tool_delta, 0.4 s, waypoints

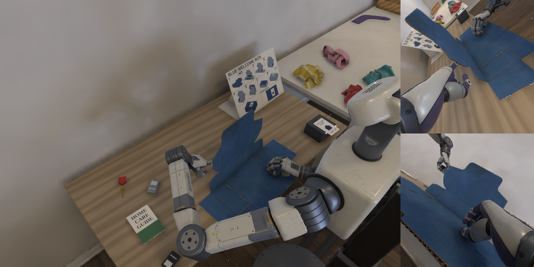R 350 1147 858, -73 63 27, -59 -78 22, 6, tips 15 37 123, 21 58 125, 4 58 125, -12 59 122, -28 61 109. L -5 1034 741, -5 100 -4, -71 -7 -70, 0, tips 32 -78 95, 27 -144 96, 5 -40 64, -10 -38 59, -22 -37 54. Base. Camera 1169, 0 72 70, 100 -1 0

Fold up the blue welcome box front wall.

R500490506502500500533t501468503i500500500m500500500r500500500l501501500 L549468486465501499500t500500500i500504504m500500500r500500501l500500500 B500500500
